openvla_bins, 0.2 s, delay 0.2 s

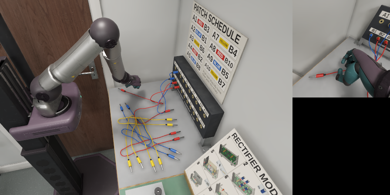R -94 -78 1174, -22 43 88, 87 -32 37, 9, tips 18 30 107, 18 64 107, 7 44 74, -10 40 66, -22 39 59. Base. Camera 836, -1 -73 -69

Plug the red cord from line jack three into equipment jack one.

118 132 140 128 111 109 23 128 128 128 128 128 128 128 128 128 128 128 128 128 128 128 128 128 128
